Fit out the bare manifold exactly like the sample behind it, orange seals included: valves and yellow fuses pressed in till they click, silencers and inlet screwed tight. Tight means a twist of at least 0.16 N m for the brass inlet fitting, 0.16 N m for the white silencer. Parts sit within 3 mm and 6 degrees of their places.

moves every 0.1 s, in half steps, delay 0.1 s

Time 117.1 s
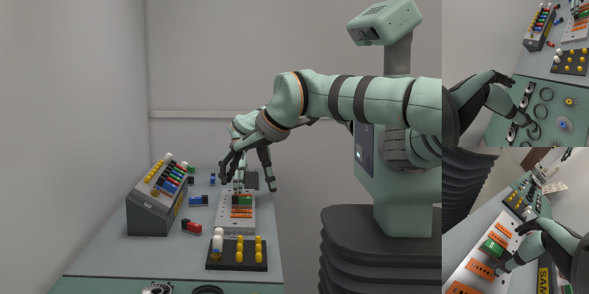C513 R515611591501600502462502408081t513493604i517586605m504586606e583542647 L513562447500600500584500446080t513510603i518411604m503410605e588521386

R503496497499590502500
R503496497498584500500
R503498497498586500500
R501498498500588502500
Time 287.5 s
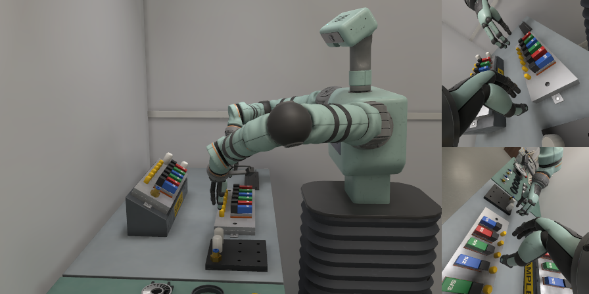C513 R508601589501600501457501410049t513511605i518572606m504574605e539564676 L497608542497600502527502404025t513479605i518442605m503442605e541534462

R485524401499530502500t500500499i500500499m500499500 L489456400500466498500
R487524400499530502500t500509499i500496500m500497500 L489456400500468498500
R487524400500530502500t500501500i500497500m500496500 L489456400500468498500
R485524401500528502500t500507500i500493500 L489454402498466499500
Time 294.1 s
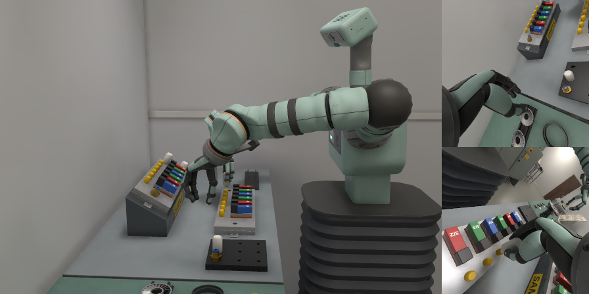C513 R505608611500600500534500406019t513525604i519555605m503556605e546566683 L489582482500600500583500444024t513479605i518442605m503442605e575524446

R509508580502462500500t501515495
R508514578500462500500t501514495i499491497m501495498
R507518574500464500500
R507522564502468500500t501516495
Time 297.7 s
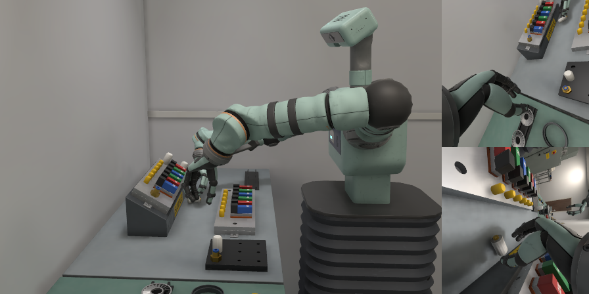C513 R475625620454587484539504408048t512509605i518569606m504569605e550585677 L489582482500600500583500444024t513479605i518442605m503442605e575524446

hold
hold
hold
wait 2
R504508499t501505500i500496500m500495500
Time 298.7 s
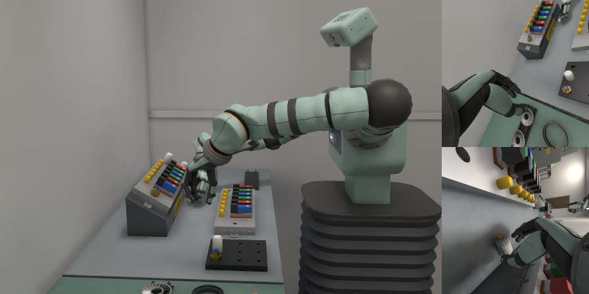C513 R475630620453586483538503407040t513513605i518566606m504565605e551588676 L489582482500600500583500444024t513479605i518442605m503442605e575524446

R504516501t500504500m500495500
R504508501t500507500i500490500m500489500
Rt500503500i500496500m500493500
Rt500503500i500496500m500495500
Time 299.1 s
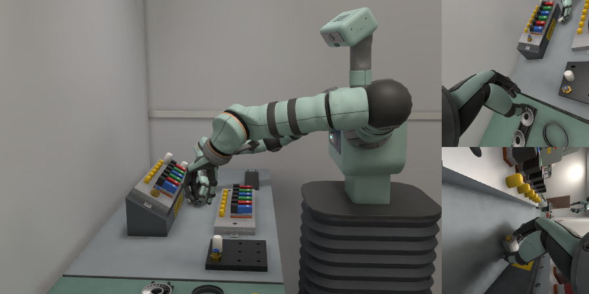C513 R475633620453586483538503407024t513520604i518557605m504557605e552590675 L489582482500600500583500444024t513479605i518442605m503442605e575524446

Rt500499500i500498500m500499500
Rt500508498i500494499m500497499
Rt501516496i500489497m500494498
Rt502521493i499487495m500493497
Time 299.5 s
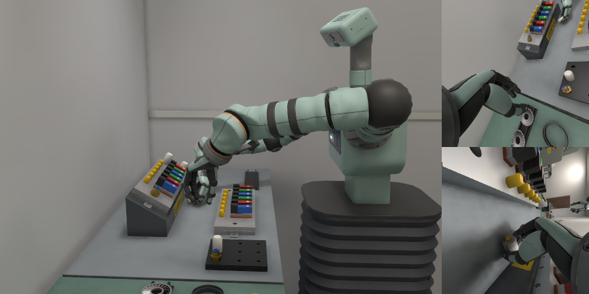C513 R475633620453586483538503407022t513521604i518555605m504556605e552590675 L489582482500600500583500444024t513479605i518442605m503442605e575524446

Ri499488496
Rt502520493i499487495m500492497
Rt501520494i500487496
R502494500t501513497i500491498m500494499
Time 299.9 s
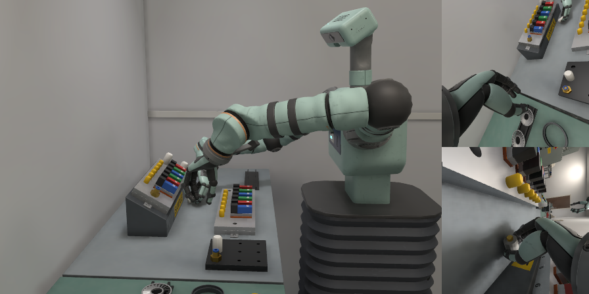C513 R475633620453586483538503407020t513523604i517554605m503555605e552590675 L489582482500600500583500444024t513479605i518442605m503442605e575524446

R502484500
R503474503500504500500m500494498
R508470515500516500500m500495498
R514468525500528500500t500513497i500492498
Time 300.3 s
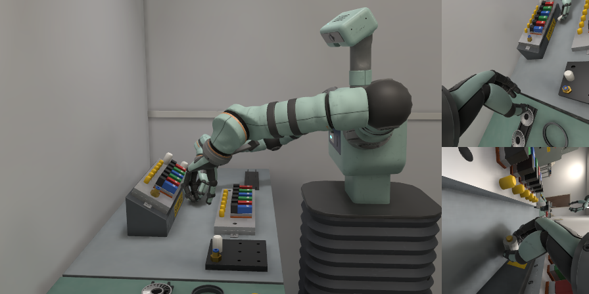C513 R476629621452587486532503405020t513522604i518554605m503555605e553588678 L489582482500600500583500444024t513479605i518442605m503442605e575524446

R519468528500534500500i500493498
R520470530500538500500
R518474531498538500500t500515496i499491497
R517476529498536500500t501516495m501494498
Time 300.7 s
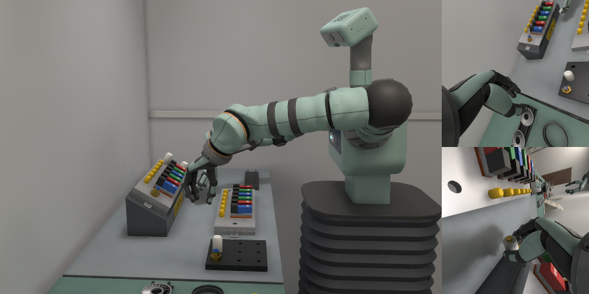C513 R479623627450586499508504400020t513522604i518554605m503555605e559586684 L489582482500600500583500444024t513479605i518442605m503442605e575524446

R517480529500536500500i499490497
R518486531500538500500
R518494531500538500500t501517495
R518504531500538500500t501518495
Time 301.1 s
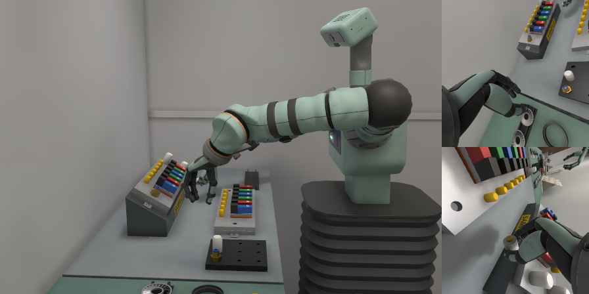C513 R483620635452586514476503403020t513522604i517554605m504555605e567584692 L489582482500600500583500444024t513479605i518442605m503442605e575524446

R518510531500536500500
R517514529500536500500
R517520529500538500500
R515524529500538500500
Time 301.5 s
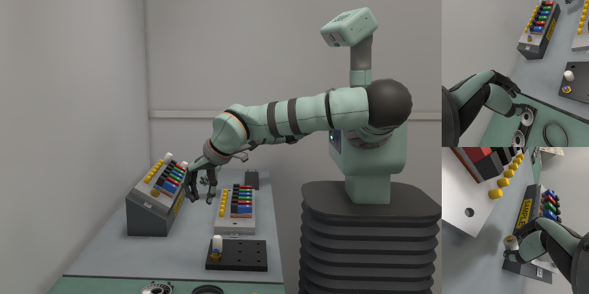C513 R486623641457587526453503412020t513522604i517554605m504555605e572586693 L489582482500600500583500444024t513479605i518442605m503442605e575524446

R515526529500536500500t501516495e525536486
R514524525500534500500
R512518518502526500500
R509512512502516500500
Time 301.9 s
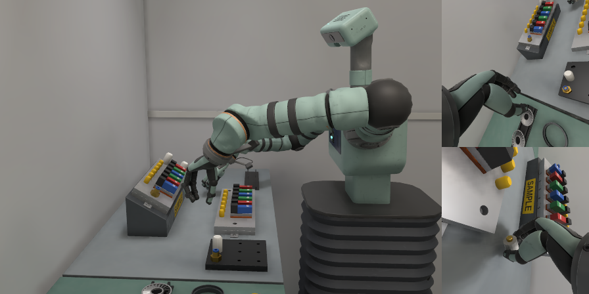C513 R489629647466587537431503428020t513522604i517554605m504555605e579594691 L489582482500600500583500444024t513479605i518442605m503442605e575524446

hold
R503500503
R502498501500500502500
hold
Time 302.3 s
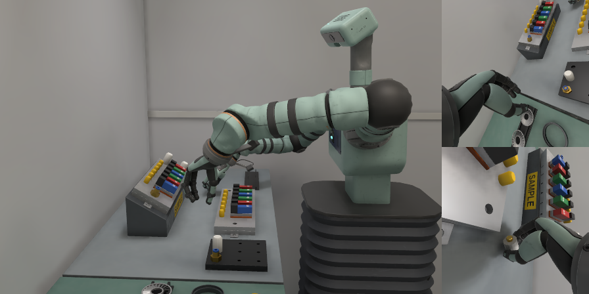C513 R489630648467587538428503430020t513522604i517554605m504555605e579595690 L489582482500600500583500444024t513479605i518442605m503442605e575524446

hold
hold
hold
R502498500
hold
R502498500
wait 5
R502504500505500503500
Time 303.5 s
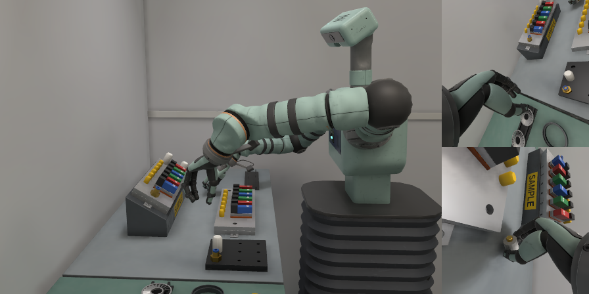C513 R489630648467586538428503430020t513522604i517554605m504555605e579595690 L489582482500600500583500444024t513479605i518442605m503442605e575524446

R502512500508500506500
R502512500506500507500
R502506501t501512497i500492498m500495498
R502502501t500504499i500497499m500498499
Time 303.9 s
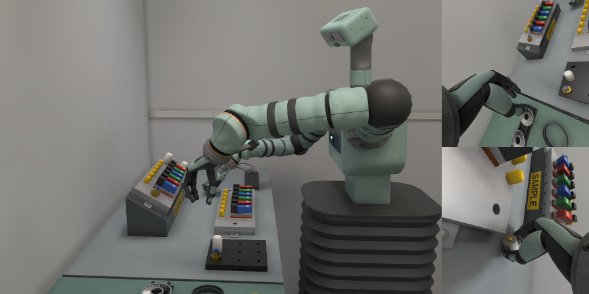C513 R489633648464584541428503430020t513522604i517554605m504555605e580597689 L489582482500600500583500444024t513479605i518442605m503442605e575524446

Rt500499500i500501500m500501500
Rt500499500
Rt500499500i500502500m500502500
Rt500498500i500503500m500503500
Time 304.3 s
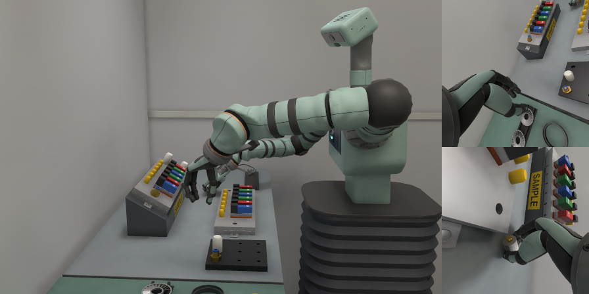C513 R489633648464583541428503430023t513520604i517555605m504556606e581598689 L489582482500600500583500444024t513479605i518442605m503442605e575524446

Rt500495500i500507500m500506500
R500496502492500494500t500492500i500512500m500508500
R501494504484500485500t500495500i500512500
R499494506476500479500i500508500
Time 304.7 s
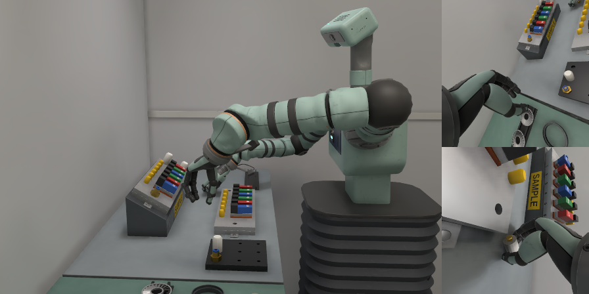C513 R489633648467586538428503430037t513514605i517564605m504563606e579596690 L489582482500600500583500444024t513479605i518442605m503442605e575524446

R497494507474500475500i500501500
R497492505474500475500i500497500
R497492505471502474500
R497494507471502474500
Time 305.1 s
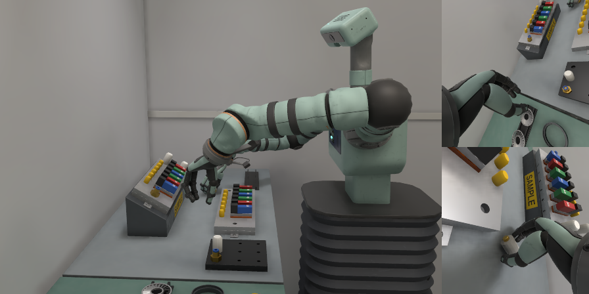C513 R489633648484597520429503430041t513513604i517567605m504565606e575590692 L489582482500600500583500444024t513479605i518442605m503442605e575524446

R497494507472500476500
R497494505472500476500
R497496507473500474500
R497496507473500474500
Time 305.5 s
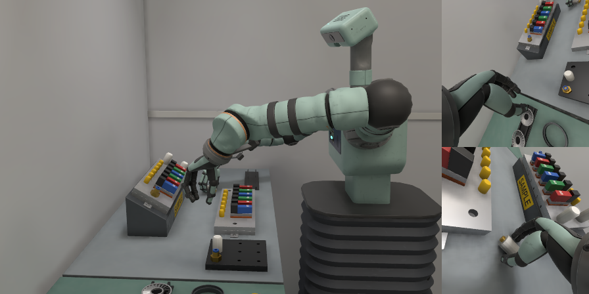C513 R489632649503600499429502430040t513513604i517566605m504565606e570587692 L489582482500600500583500444024t513479605i518442605m503442605e575524446

R497496505472502476500
R499496504472502476500
R499496504474500475500
R499498504474500475500
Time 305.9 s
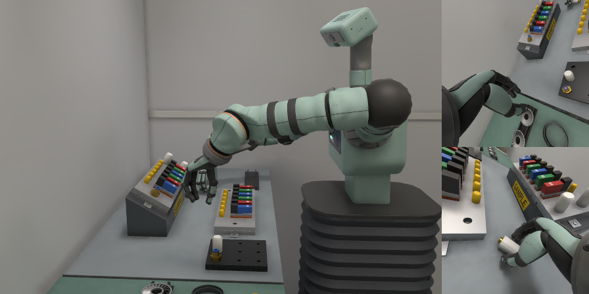C513 R488632649520596481428501430040t513513604i517566605m504565606e566586690 L489582482500600500583500444024t513479605i518442605m503442605e575524446

R497498505474502475500
R497498505474502475500
R499498506474502475500
R499498504479500480500
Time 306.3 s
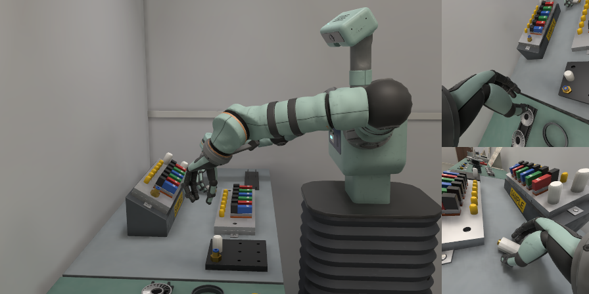C513 R488632650537585462428500430040t513513604i517566605m504565606e559586685 L489582482500600500583500444024t513479605i518442605m503442605e575524446

R500498502484500485500
hold
hold
R502496501500500500500
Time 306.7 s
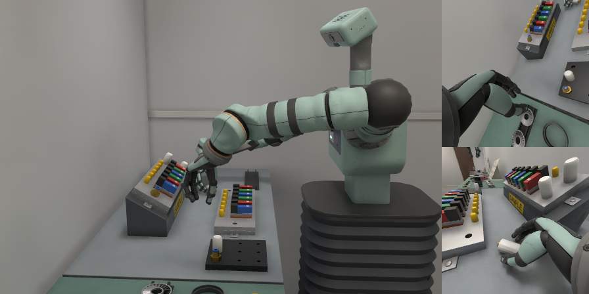C513 R488631650546574452428500431040t513513604i517566605m504565606e554586681 L489582482500600500583500444024t513479605i518442605m503442605e575524446

hold
hold
hold
hold
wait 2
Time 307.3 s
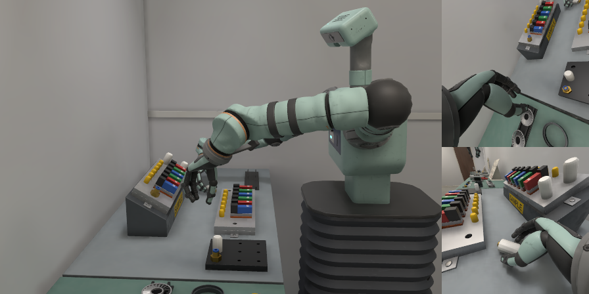C513 R488631650546574452428500431040t513513604i517566605m504565606e554585680 L489582482500600500583500444024t513479605i518442605m503442605e575524446

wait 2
R502502501t500503500i500498500m500499500
R505506503500498502500t500509499i500494499m500497499
Rt500505500i500495500m500495500
Rt500508500i500492500m500490500
R502498500t500503500i500497500m500495500
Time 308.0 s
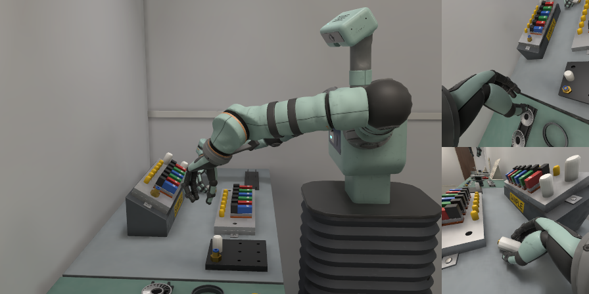C513 R488632650546575452429500430031t513519604i517561605m504563605e554586680 L489582482500600500583500444024t513479605i518442605m503442605e575524446

Rt500503500i500496500m500495500
Ri500499500m500499500
Rt501517495i500489497m500494498
Rt503532487i500480493m500489496
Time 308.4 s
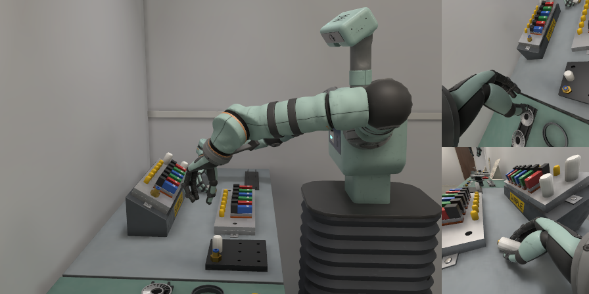C513 R488633650546575452429500430023t513521604i517557605m504557605e553586680 L489582482500600500583500444024t513479605i518442605m503442605e575524446

Rt505537481i499476490m500486494
Rt504534483i499477490m500487494
Rt504533484m500486494
Rt506529487i492481493
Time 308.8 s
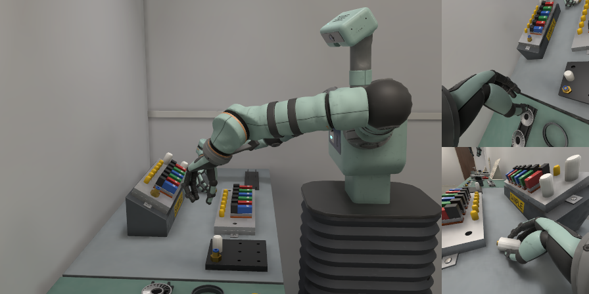C513 R488633650546575452429500430017t510525604i525553604m503556605e554586680 L489582482500600500583500444024t513479605i518442605m503442605e575524446

Rt508525490i491486495m501489496
Rt508518494i493490497m501492497
Rt507513496i496491497m501494498
Rt504512496i498491497
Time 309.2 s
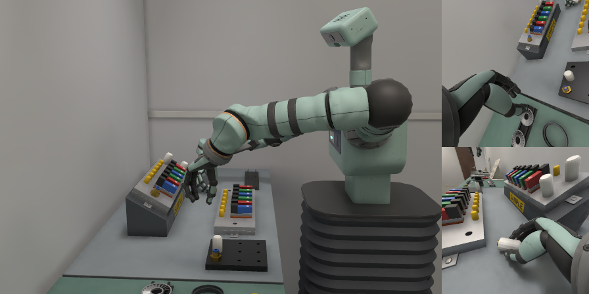C513 R488632650546575452429500430019t513524604i519556605m503555605e553586680 L489582482500600500583500444024t513479605i518442605m503442605e575524446

Rt502511497i498491498
Rt500513496
Rt500518494i499487496m500494498
R502496501t500520494
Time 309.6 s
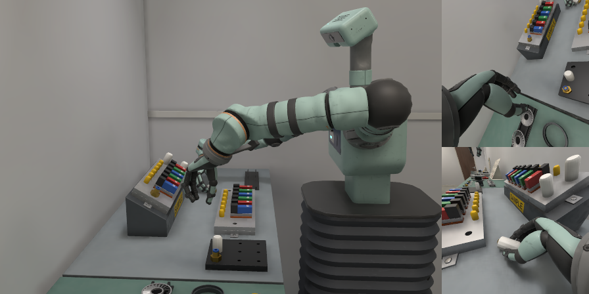C513 R488633650546575452429500430020t516523604i517556605m503555605e553586680 L489582482500600500583500444024t513479605i518442605m503442605e575524446

R502486501i499486495
R504474499t500520493m501493497
R505466497505492505500
R509466494511484512500t500519494i500487496
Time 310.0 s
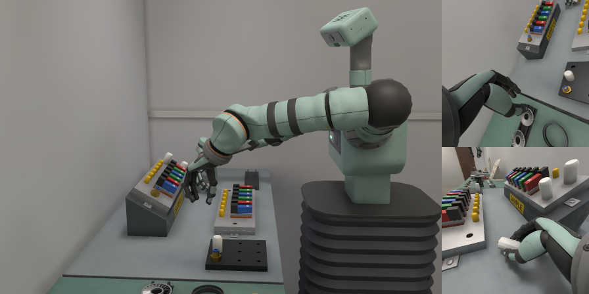C513 R488630650546575452428500430019t515523604i517556605m503555605e554585681 L489582482500600500583500444024t513479605i518442605m503442605e575524446

R510470491514480517500
R514476489517478521500
R514482490518476523500
R516484490516476523500t500518494i500488496m501494497
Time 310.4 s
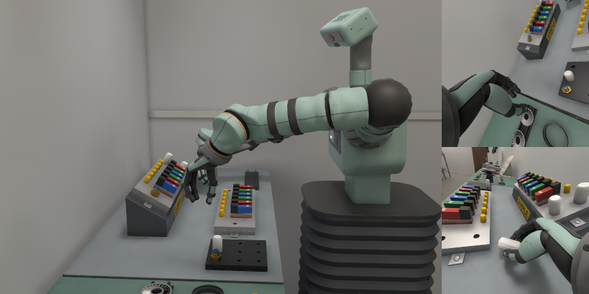C513 R490624649542585468439500421019t514523604i517556605m503555605e556583685 L489582482500600500583500444024t513479605i518442605m503442605e575524446

R516484490514476523500
R516486488512476526500t500517495m500494498
R516488490512474526500t500518494m500494498
R518490490512474526500t501519494i499487496m500493498
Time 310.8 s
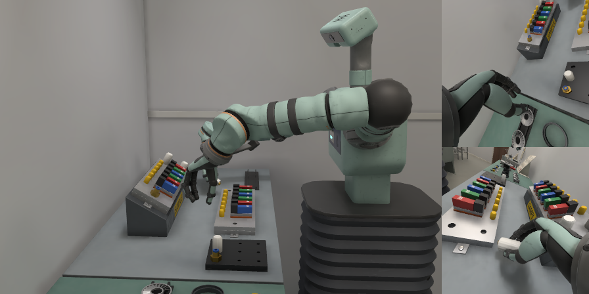C513 R493622647527595487457500410020t513523604i518555605m503555605e560582688 L489582482500600500583500444024t513479605i518442605m503442605e575524446

R518490490508476527500
R518490490508476527500
R517490492508476527500
R517492492506476527500t501518494i500488496
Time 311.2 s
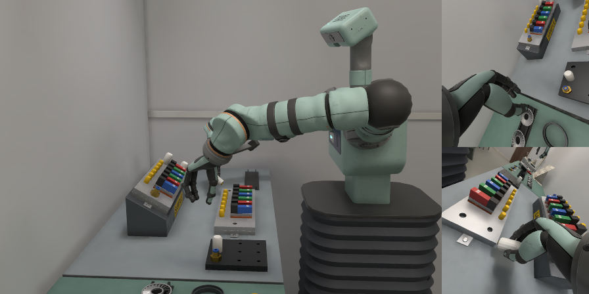C513 R496620645508600498475500403020t513523604i517555605m503555605e565584691 L489582482500600500583500444024t513479605i518442605m503442605e575524446

R519494491504476526500
R519494491502476526500
R519494491501474529500t501517495i499489497
R519494491501474529500e528526497
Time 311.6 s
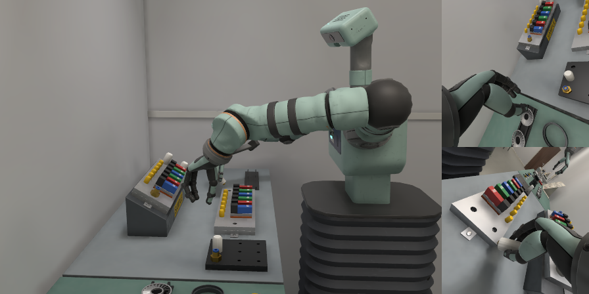C513 R498620643490600501491500400020t513523604i518555605m503555606e569586692 L489582482500600500583500444024t513479605i518442605m503442605e575524446

R519496491499476529500
R519496491498476527500
R519496491496476528500t502516495m501494497
R517496494494476528500i499490497
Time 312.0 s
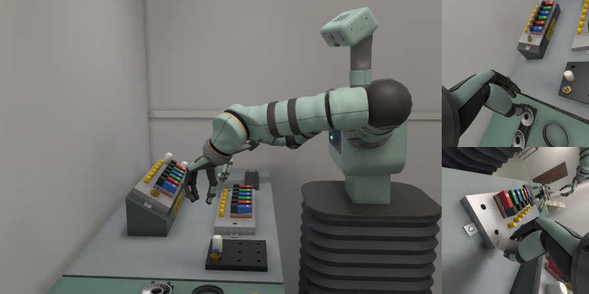C513 R501619641469595496511500401020t512523604i518555605m503555606e576591691 L489582482500600500583500444024t513479605i518442605m503442605e575524446

R518498496494476528500
R517498494494476528500t501517495i499489497
R517498494492476527500t501519494i499488496
R517498494490476525500m500493498
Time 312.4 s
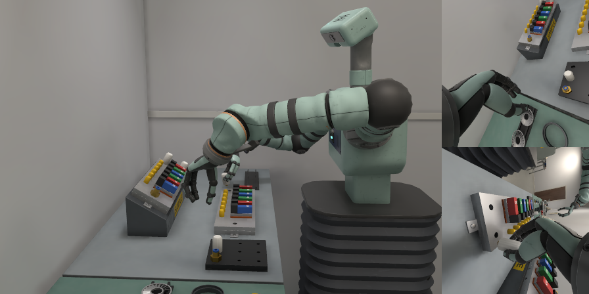C513 R504618639449584483531500405020t513523604i517556605m504555605e584598690 L489582482500600500583500444024t513479605i518442605m503442605e575524446

R517500494490476525500
R515500494488476526500
R513498495489480521500
R510498498493486514500
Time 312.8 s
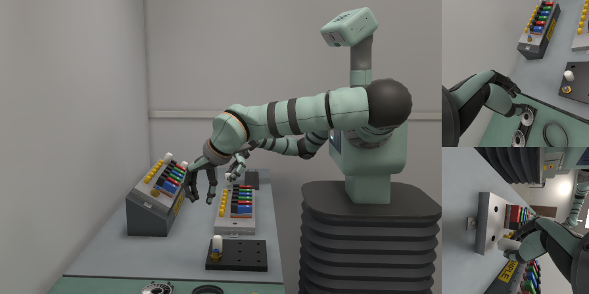C513 R507618637439572468546499411020t513523604i517555605m503555605e589602687 L489582482500600500583500444024t513479605i518442605m503442605e575524446

R506498499496494507500
R504498499499498502500
Rt501518494
hold
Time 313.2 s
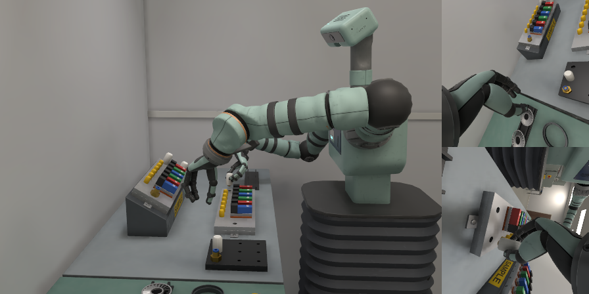C513 R508618636437567461552499415020t513523604i517555605m503555605e590604686 L489582482500600500583500444024t513479605i518442605m503442605e575524446

hold
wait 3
R500506500500500498500
R500516500499500496500
R500518500499500494500
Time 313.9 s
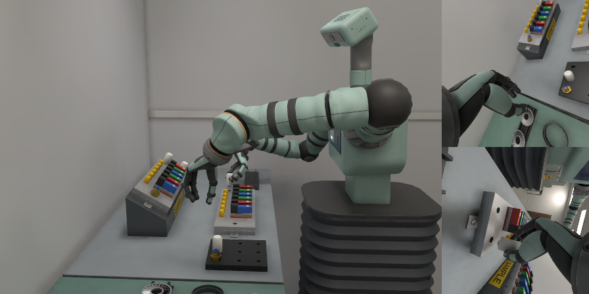C513 R508619636437567461552499415020t513523604i517555605m503555605e590604686 L489582482500600500583500444024t513479605i518442605m503442605e575524446

R502516500
R502510500
R502506501
R502502501
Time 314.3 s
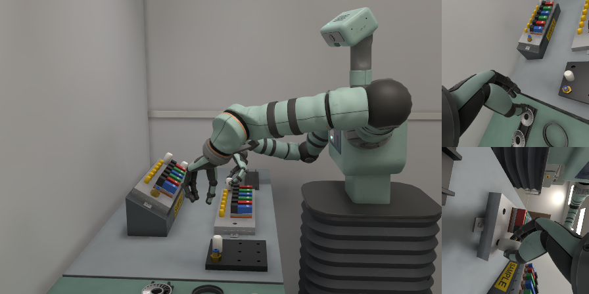C513 R508623636439569461552497415020t513523604i517555605m503555605e590605685 L489582482500600500583500444024t513479605i518442605m503442605e575524446

R502502501
hold
hold
R500494500505500495500e490498500
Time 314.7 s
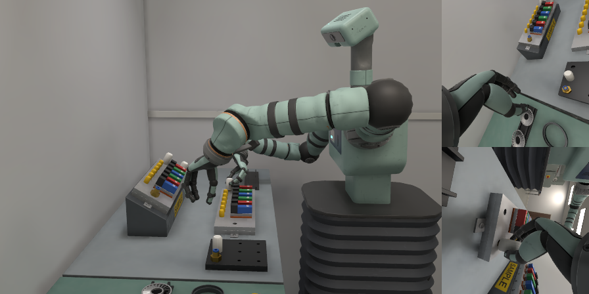C513 R508623636439569461552497415020t512523604i517555605m503555605e590605685 L489582482500600500583500444024t513479605i518442605m503442605e575524446

R500488500510500491500
R500488500514500490500
R500490498514500490500
R501494498509500494500
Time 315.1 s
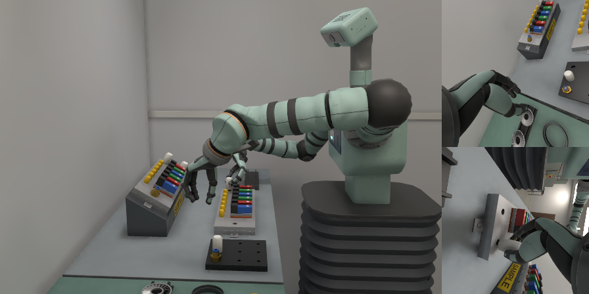C513 R508622636443575466552501414020t512523604i517555605m503555606e586601687 L489582482500600500583500444024t513479605i518442605m503442605e575524446

hold
R502496501
hold
hold
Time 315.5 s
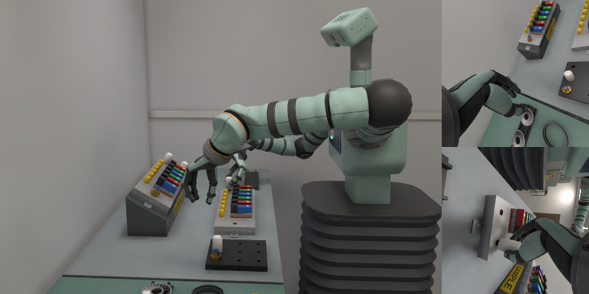C513 R508621636445577469552502414020t512523604i517555605m503555606e585601687 L489582482500600500583500444024t513479605i518442605m503442605e575524446

hold
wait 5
R504502501498500500500
R504504501
R504504499498500500500
